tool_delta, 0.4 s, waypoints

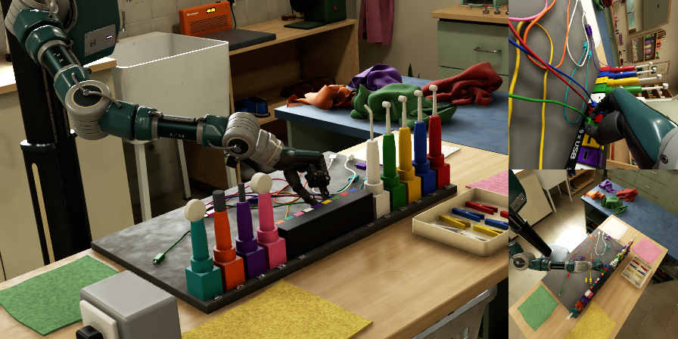R 85 645 1555, 43 82 -38, 74 -8 66, 3, tips 15 33 124, 16 59 125, 7 45 63, -10 43 56, -22 42 51. Base. Camera 710, -3 34 94, 100 8 0

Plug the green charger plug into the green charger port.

R509499494500500500497t502525490i505474488m500499501r500500500l501500500 B501500499
